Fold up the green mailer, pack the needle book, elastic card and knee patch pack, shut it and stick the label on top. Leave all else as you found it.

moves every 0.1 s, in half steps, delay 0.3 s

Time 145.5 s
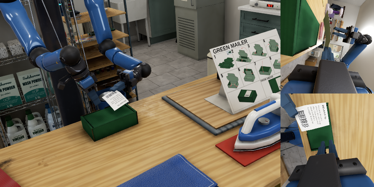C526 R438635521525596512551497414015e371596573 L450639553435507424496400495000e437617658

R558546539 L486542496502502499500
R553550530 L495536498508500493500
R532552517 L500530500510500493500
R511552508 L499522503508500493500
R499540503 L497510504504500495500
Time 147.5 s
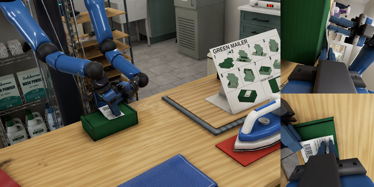C526 R455656533525596512551497414014e380592577 L444653552434511426493401491014e439616654

L514498508
L523498522
L530496529
L533494535500500500507
L536488537
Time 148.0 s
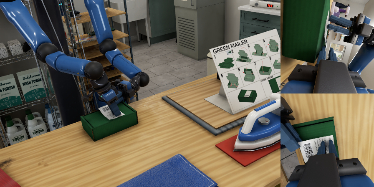C526 R455656533525596511551497414014e380593577 L446652554434511426493401492014e439616654

L539476538501500502536
R497506504 L539450538
R495496507501500502517 L538432536500500500530
R489492517 L531436531
R483492527502500499533 L520452523
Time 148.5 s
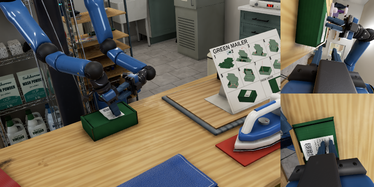C526 R455656533525596511551497414014e380593577 L455647564434511426493401491041e439617659

R480498531 L508474514
R482502530 L501490506
R489510517500500500500
R498518505
R502516499
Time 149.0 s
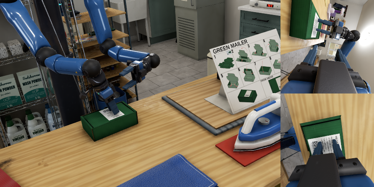C526 R451656538525596512550498414043e376598582 L462635571434511426493401491064e437618662

R501516502
R499506503
R497496506 L503502496
R491494516
R486494524
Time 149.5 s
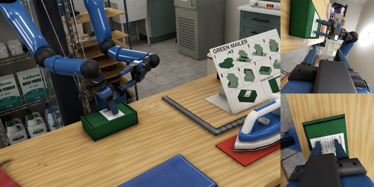C526 R450657540525596511550497414048e374600584 L461635571434511426493401492064e437618662

R488504520
R494514510
R498516501
R498518501
hold
